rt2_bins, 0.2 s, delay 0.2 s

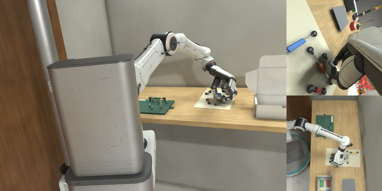R 530 -487 19, -46 17 -87, -22 -97 -7, 0, tips 25 52 154, 26 80 156, 9 62 91, -14 58 81, -31 58 73. Camera -706 -171 496, 94 10 -31, 7 -99 -11

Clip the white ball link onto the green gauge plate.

0 128 147 139 129 137 173 255 128 128 128 128 128 128 128 128 128 128 128 128 128 129 128
